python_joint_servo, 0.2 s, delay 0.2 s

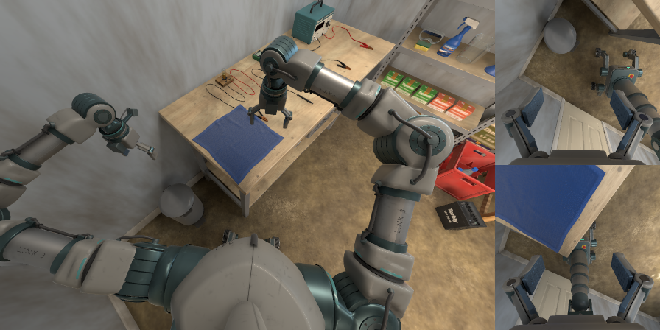R joints 125 12 -97 77 -61 97 -115, 491 -1 1141, 0 0 -100, 0 -100 0, 96. L joints 4 108 12 116 111 -92 28, 360 434 1051, 0 0 -100, 0 -100 0, 96. Torso joints 312. Base. Head 8 62. Camera 92 12 1597, 46 7 -88, 14 -99 0
right.servo_j([2.177, 0.212, -1.693, 1.345, -1.060, 1.685, -2.011])
right.gripper.move(0.096)
left.servo_j([0.064, 1.877, 0.208, 2.026, 1.934, -1.608, 0.495])
left.gripper.move(0.096)
torso.move(0.312)
base.move(0.000, 0.000, 0.000)
head.move(0.144, 1.083)

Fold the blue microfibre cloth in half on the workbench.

right.servo_j([2.175, 0.243, -1.693, 1.367, -1.062, 1.680, -2.019])
left.servo_j([0.037, 1.910, 0.233, 2.040, 1.954, -1.590, 0.518])
base.move(0.028, -0.055, 0.110)
